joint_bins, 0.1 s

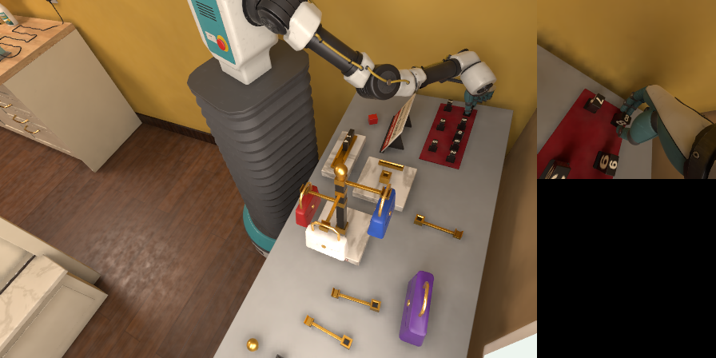R joints 25 35 53 52 -51 -44, 510 -523 39, 2 -8 -100, 97 23 0, 27, tips 15 26 124, 24 68 125, 7 68 126, -10 40 66, -22 39 59. Torso joints 457. Base. Camera -491 -809 930, 28 54 -79, 73 -65 -19

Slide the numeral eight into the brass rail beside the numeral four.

129 128 125 128 129 126 72 128 128 128 128 128 128 128 128 128 128 128 128 128 128 128 128 128 128 128
